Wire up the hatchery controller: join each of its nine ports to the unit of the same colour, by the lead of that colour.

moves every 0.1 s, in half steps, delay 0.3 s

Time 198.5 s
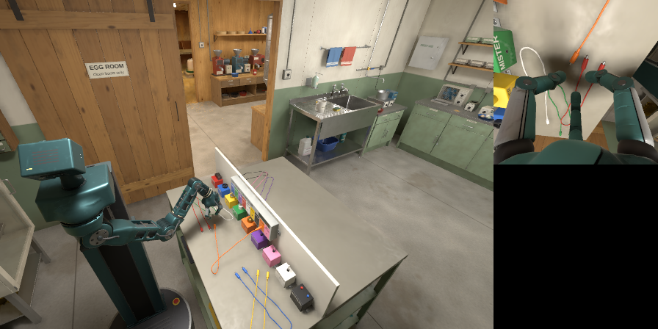C534 R456745482500600500402500478036t500474652i523513652m477513652e405724436

hold
hold
R500498500
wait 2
R503512497
R504528495
R506546492500502500500
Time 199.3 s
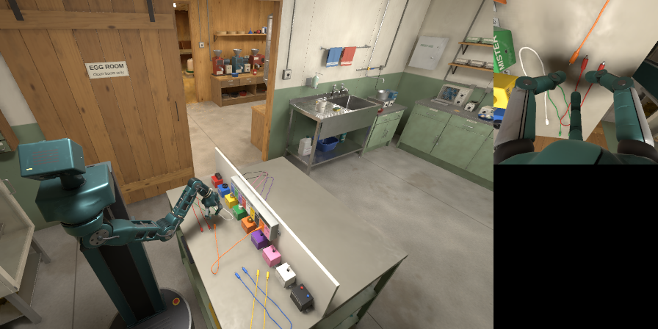C534 R456745482500600500402500478036t500474652i523513652m477513652e405724436

R509558489
R509564489500502500500
R508560491
R502550494500502500500
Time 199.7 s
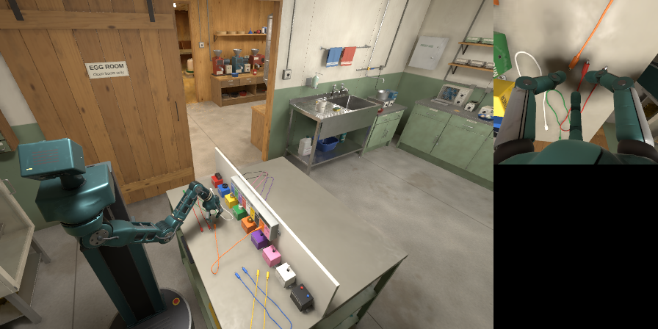C534 R458752481500600500402500479036t500474652i523513652m477513652e404726434

R501538496
R500526500
R500516500
R500512500
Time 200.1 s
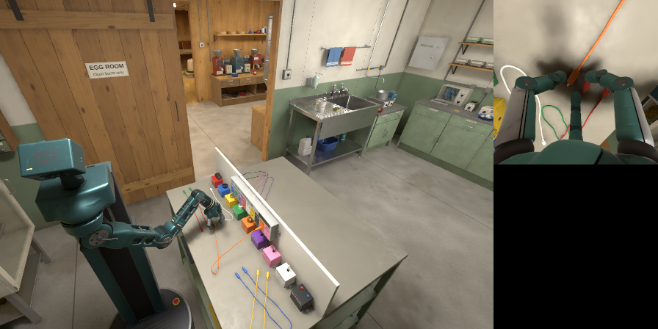C534 R459764479500600500402500480036t500474652i523513652m477513652e402731429

R500510500
hold
hold
Rt500503499i496497499m504498499
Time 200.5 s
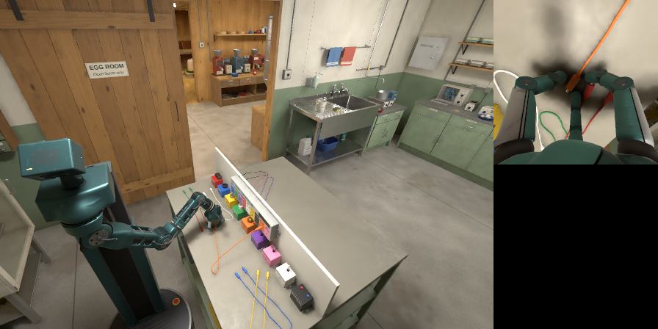C534 R459767480500600500402500480036t500474652i523513652m477513652e401732429

Rt500506498i492496497m508496497
hold
Rt500504499i495497498m505497498
Rt500503500
Ri498499500m502499500
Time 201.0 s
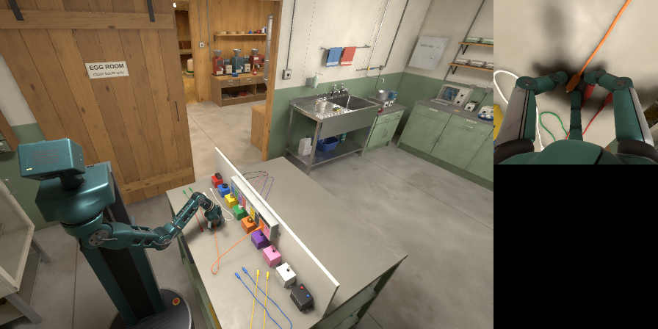C534 R459767480500600500402500480026t500478651i518510650m482510650e401732429

Rt500502500i498499500m502499500
Rt500502500i498499500m502499500
R500494500t500503500i498499500m502499500
R500486500i498499500m502499500
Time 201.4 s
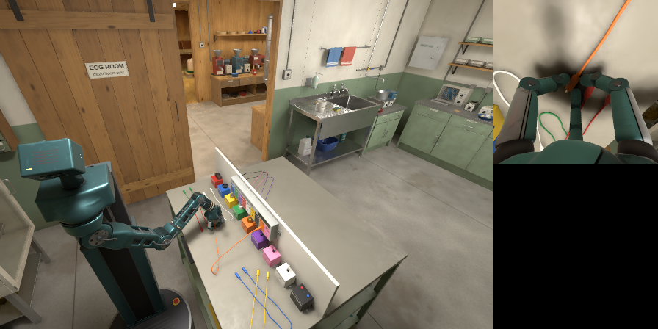C534 R459767480500600500402500480018t500481650i514508649m485508649e401732429

R500482500t500503499i497498499m503498499
R500480500t500504499
R500474500i497498499m503498499
R500466500
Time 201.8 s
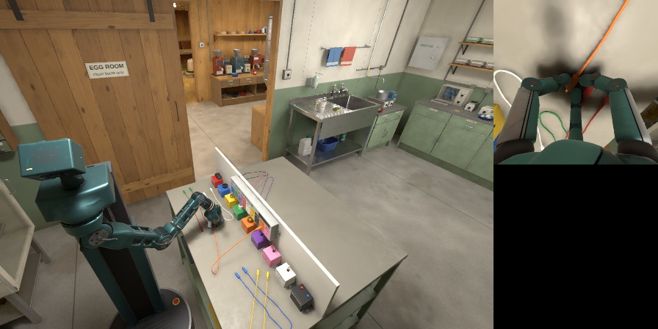C534 R459766480500600500402500480016t500482651i513508650m487508650e402731429

R500462500t500504498i496498499
R500464500t500505498
R500478500
R500492500
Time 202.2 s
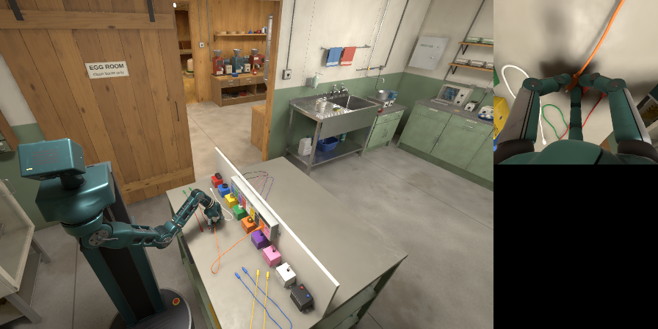C534 R459760480500600500402500480014t500482651i513507650m488507649e403730431

hold
hold
R514502493500506500500
R530502489500514500500
